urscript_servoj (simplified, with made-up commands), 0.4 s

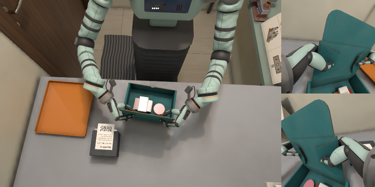R joints 24 32 -13 104 80 -60 66, 522 -121 1012, 1 88 -47, 100 -5 -6, 3, tips 14 20 104, 17 37 104, 4 36 104. L joints 31 13 -14 98 68 -68 67, 528 4 1014, -6 -88 -47, -100 4 5, 3, tips 13 -30 103, 19 -46 104, 4 -45 105. Torso joints 311. Base. Camera 695 -65 1779, -33 -3 -94, -6 100 -1
right: servoj([0.4205, 0.5591, -0.2207, 1.8123, 1.3880, -1.0517, 1.1596])
right: rq_move(244)
right: set_thumb([0.014, 0.020, 0.104])
right: set_index([0.017, 0.037, 0.104])
right: set_middle([0.004, 0.036, 0.104])
left: servoj([0.5334, 0.2257, -0.2524, 1.7116, 1.1891, -1.1835, 1.1745])
left: rq_move(245)
left: set_thumb([0.013, -0.030, 0.103])
left: set_index([0.019, -0.046, 0.104])
left: set_middle([0.004, -0.045, 0.105])
set_torso([0.311])
set_base([0.000, 0.000, 0.0000])

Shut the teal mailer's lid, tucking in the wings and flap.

right: servoj([0.2404, 0.4948, -0.1852, 1.9478, 1.2873, -0.8317, 0.8363])
right: rq_move(255)
right: set_thumb([0.016, 0.054, 0.089])
right: set_index([0.014, 0.017, 0.091])
right: set_middle([0.005, 0.024, 0.095])
left: servoj([0.3607, 0.2349, -0.3070, 1.8561, 1.0781, -0.8917, 0.8723])
left: rq_move(255)
left: set_thumb([0.017, -0.060, 0.086])
left: set_index([0.016, -0.027, 0.094])
left: set_middle([0.005, -0.029, 0.095])
